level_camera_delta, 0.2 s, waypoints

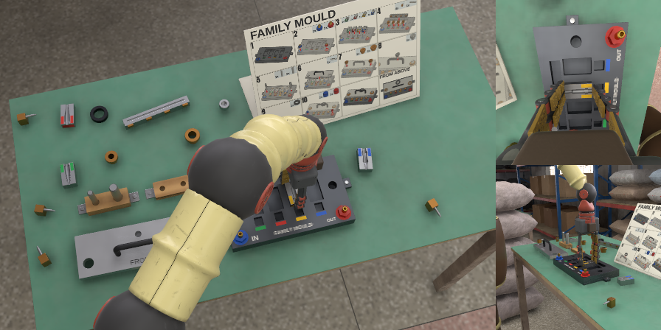R 115 1379 550, 0 100 0, 24 0 -97, 55. Base. Camera 1433, 1 91 41, 100 -1 0

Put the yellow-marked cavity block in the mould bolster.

R500503500500500500511 B500500500
